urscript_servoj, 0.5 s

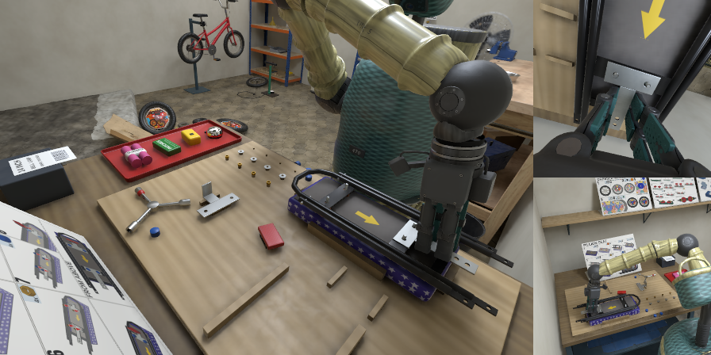R joints 134 -6 71 90 -42 -60 -15, 546 371 87, 0 21 -98, -100 -8 -1, 23. Torso joints 404. Camera 978 428 415, -55 -62 -56, -77 64 5
servoj([2.3333, -0.1074, 1.2375, 1.5771, -0.7249, -1.0495, -0.2552])
rq_move(203)
set_torso([0.404])

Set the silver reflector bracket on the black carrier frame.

servoj([2.3322, -0.1075, 1.2347, 1.5796, -0.7254, -1.0457, -0.2553])
rq_move(169)
